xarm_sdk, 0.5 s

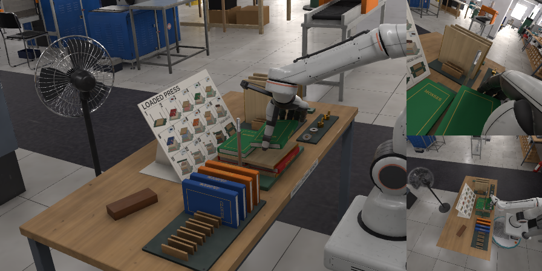R 460 -108 139, 24 -6 -97, 10 -99 9, 136, tips 21 -29 168, 30 162 169, 6 162 170, -17 163 165, -40 152 143. Base. Camera -136 1120 762, 53 -74 -41, -83 -56 -8
arm.set_servo_cartesian([460.2, -107.8, 138.6, 174.8, -13.2, 7.1])
arm.set_gripper_position(850)
arm.move_thumb(20.7, -28.9, 167.6)
arm.move_index(30.4, 161.7, 169.2)
arm.move_middle(5.9, 162.1, 169.9)
arm.move_ring(-17.3, 162.8, 164.7)
arm.move_little(-39.7, 152.2, 142.5)
base.move(0.0, 0.0, 0.0)

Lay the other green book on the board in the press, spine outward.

arm.set_servo_cartesian([463.4, -119.7, 90.8, 177.5, -17.6, 1.4])
arm.move_thumb(18.9, 1.8, 175.6)
arm.move_index(29.4, 141.4, 175.6)
arm.move_middle(6.4, 149.7, 172.8)
arm.move_ring(-17.0, 156.3, 166.7)
arm.move_little(-39.8, 152.2, 142.6)
base.move(0.2, 0.0, 0.0)
